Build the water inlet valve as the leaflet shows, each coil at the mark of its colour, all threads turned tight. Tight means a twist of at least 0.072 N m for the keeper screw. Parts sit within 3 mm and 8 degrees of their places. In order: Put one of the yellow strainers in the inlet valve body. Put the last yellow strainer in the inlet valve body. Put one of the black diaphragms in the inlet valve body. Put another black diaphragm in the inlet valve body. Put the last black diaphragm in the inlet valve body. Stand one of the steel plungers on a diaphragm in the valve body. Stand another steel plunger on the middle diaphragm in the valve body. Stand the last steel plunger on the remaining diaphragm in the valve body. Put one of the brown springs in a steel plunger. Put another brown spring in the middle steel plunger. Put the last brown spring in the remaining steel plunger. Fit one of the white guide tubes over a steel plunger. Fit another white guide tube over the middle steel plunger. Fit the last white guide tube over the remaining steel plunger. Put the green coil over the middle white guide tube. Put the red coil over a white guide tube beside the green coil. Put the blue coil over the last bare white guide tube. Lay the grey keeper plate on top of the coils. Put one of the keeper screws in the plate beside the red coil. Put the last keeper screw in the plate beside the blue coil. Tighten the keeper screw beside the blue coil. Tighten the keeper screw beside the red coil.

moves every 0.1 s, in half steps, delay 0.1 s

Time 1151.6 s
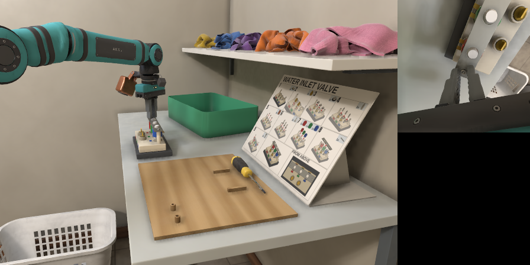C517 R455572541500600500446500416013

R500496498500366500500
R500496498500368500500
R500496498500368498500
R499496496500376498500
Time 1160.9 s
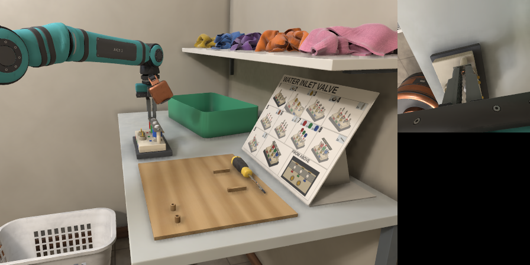C517 R455572541500600500597500525007

R500496498500540500500
R500496498500538500500
hold
hold
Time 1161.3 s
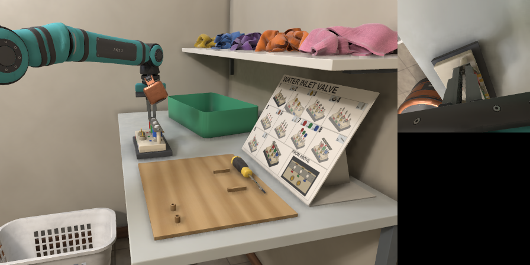C517 R455572541500600500600500508007

hold
R500496498502502500510
R500496498502502500507
hold
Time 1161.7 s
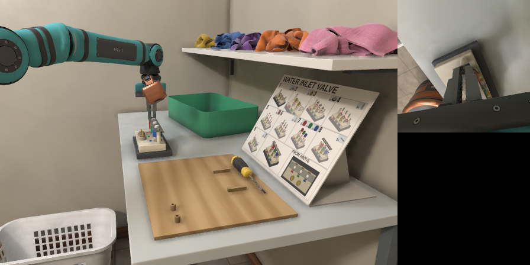C517 R455572541500600500600500505010

hold
R499494496500498500500
R501480492500492500500
R503466483500482500500
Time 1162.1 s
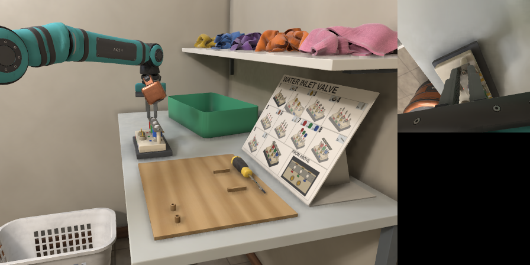C517 R455572541500600500600500505014

R510462455500466498500
R518472421500446498500
R528482385500422500500
R534490364500402500500
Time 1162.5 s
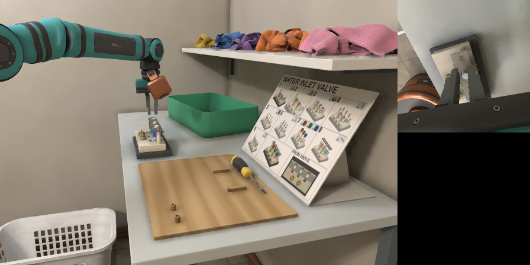C517 R457567535500600500597500524014

R535496359500396500500
R532500366500402500500
R526506389500424500500
R521514415500444498500
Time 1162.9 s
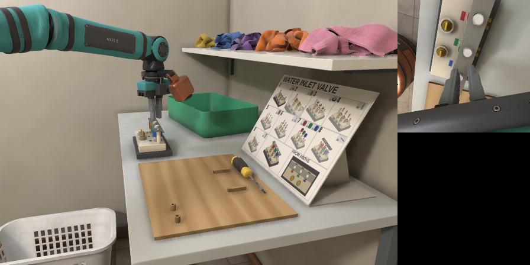C517 R464566511499600500566500575014

R511524449500464498500
R506530477500478498500
R501522494
R500510498500496500500
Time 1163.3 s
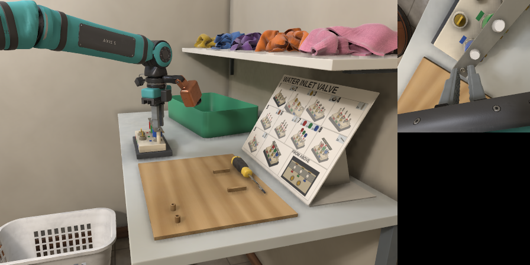C517 R467570500500600500542500591014

hold
hold
hold
R500496498500532500486
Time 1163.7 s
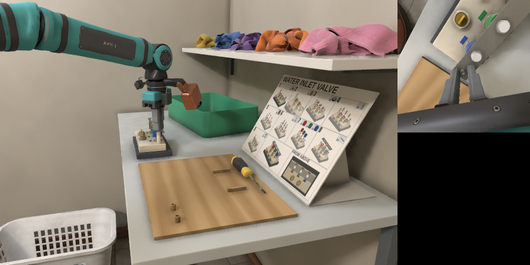C517 R467572500500600500540500591014

R499496496500564500500
R499496496500586500500
R500496500500590500500
R500496500500590500500
